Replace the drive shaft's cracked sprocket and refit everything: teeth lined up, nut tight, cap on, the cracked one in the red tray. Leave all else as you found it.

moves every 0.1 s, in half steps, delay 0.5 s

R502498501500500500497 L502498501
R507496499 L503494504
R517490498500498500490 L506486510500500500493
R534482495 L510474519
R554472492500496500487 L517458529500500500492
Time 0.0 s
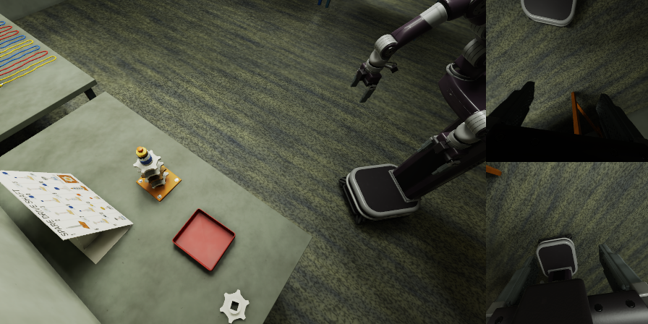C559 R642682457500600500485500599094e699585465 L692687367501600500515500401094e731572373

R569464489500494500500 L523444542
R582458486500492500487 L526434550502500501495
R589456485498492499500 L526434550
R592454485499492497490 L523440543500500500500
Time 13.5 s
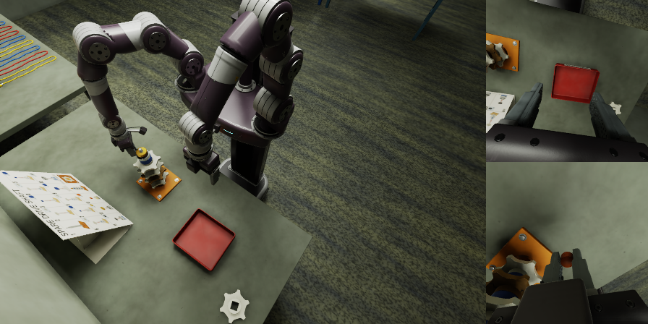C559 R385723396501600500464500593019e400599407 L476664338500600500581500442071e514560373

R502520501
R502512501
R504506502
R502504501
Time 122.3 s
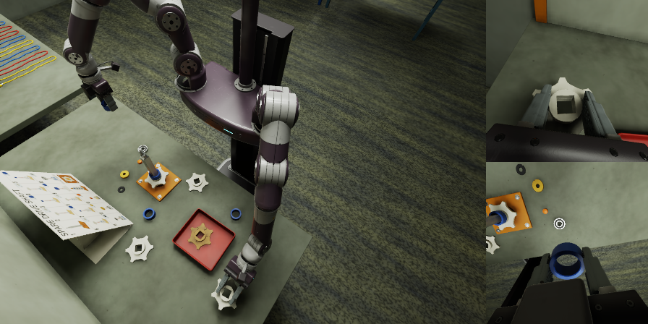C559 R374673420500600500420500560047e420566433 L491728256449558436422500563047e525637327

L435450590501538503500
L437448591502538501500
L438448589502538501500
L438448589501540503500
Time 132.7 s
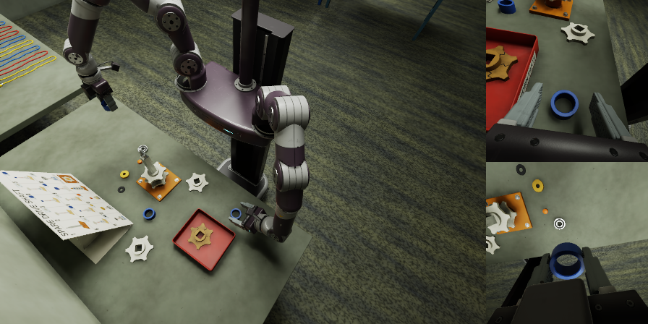C559 R374673419500600500420500560047e419566433 L502737332434557549560500580072e539638325

hold
L500502500
L499502502
L501502503
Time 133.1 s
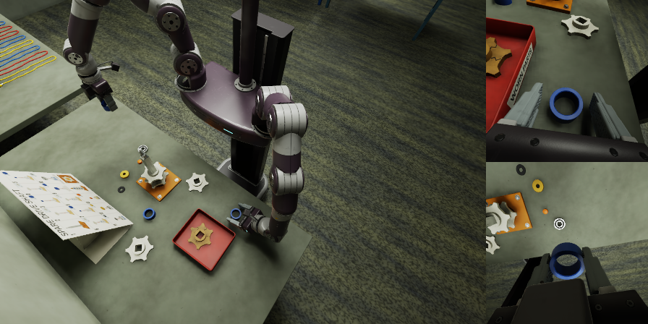C559 R374673419500600500420500560047e419566433 L500744334434557549560500580072e537645325

hold
hold
L501498503500500500460
L501498503500500500460
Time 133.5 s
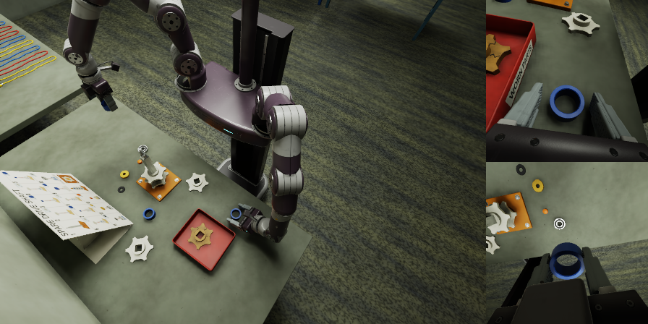C559 R374673419500600500420500560047e419566433 L500745334434557549560500580072e537647326

L499500502500500500460
L500500500500500500490
L502498501500500500490
L502488501500500500490
L498472504
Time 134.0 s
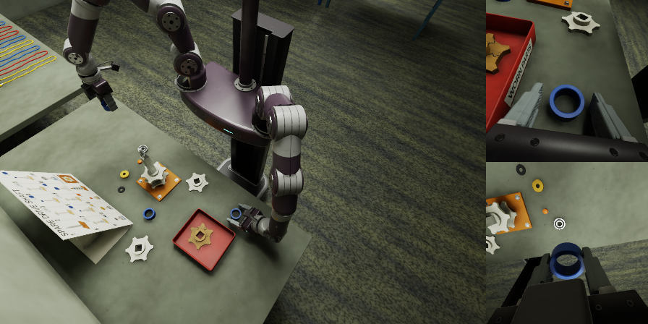C559 R374673420500600500420500560047e419566433 L500746334434557549560500580064e537647326

L490452506
L478436511
Re500502500 L455428522e466432518
L434428531
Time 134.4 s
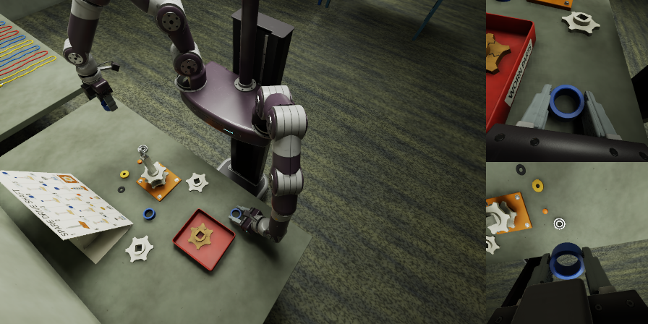C559 R374673420500600500420500560047e419566433 L500746334434557549560500580047e537647326

L424430537
L422432538
L422432538
L422430538
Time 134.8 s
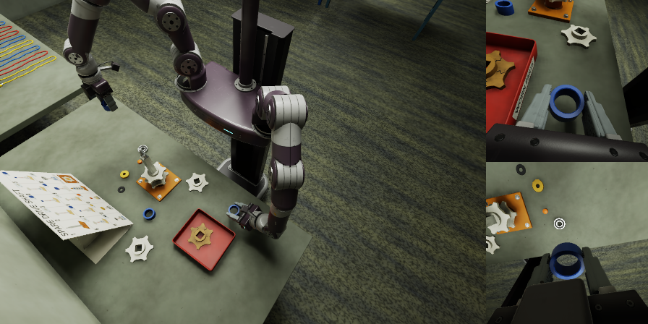C559 R374673419500600500420500560047e419566433 L497735335434558549560500580047e535638326

L422430536
L421430535
L420430537
L420430537
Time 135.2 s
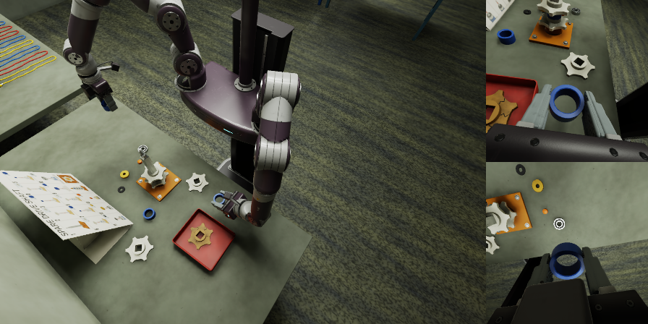C559 R373673420500600500420500560047e420566433 L481721343435558549560500580047e524623332

L422430536
L422430536
L422430536
L421430535
